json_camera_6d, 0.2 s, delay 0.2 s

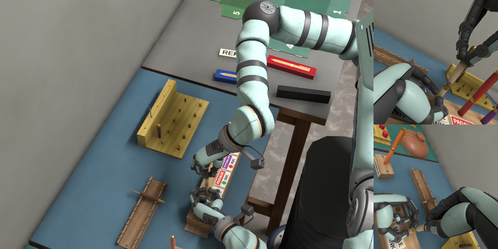R 50 118 1191, 1 60 80, -99 9 -5, 1, tips 13 33 105, 18 43 104, 3 49 106. L 49 161 1258, 7 -62 78, 100 3 -6, 0, tips 15 -30 91, 16 -47 92, 5 -37 54. Base. Camera 1999, 0 -62 -78
{"right": {"position": [0.050, 0.118, 1.191], "rotation": [0.107, 0.797, -0.595, -0.994, 0.095, -0.052], "gripper": 0.001, "thumb": [0.013, 0.033, 0.105], "index": [0.018, 0.043, 0.104], "middle": [0.003, 0.049, 0.106]}, "left": {"position": [0.049, 0.161, 1.258], "rotation": [-0.012, -0.784, -0.621, 0.998, 0.032, -0.059], "gripper": 0.000, "thumb": [0.015, -0.030, 0.091], "index": [0.016, -0.047, 0.092], "middle": [0.005, -0.037, 0.054]}, "base": [0.000, 0.000, 0.000]}

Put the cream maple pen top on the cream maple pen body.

{"right": {"position": [0.050, 0.118, 1.191], "rotation": [0.107, 0.796, -0.595, -0.994, 0.094, -0.052], "gripper": 0.010, "thumb": [0.013, 0.027, 0.105], "index": [0.018, 0.050, 0.105], "middle": [0.003, 0.054, 0.106]}, "left": {"position": [0.049, 0.161, 1.258], "rotation": [-0.012, -0.784, -0.621, 0.998, 0.032, -0.059], "gripper": 0.000, "thumb": [0.016, -0.033, 0.089], "index": [0.016, -0.043, 0.089], "middle": [0.005, -0.037, 0.054]}, "base": [0.000, 0.000, 0.000]}
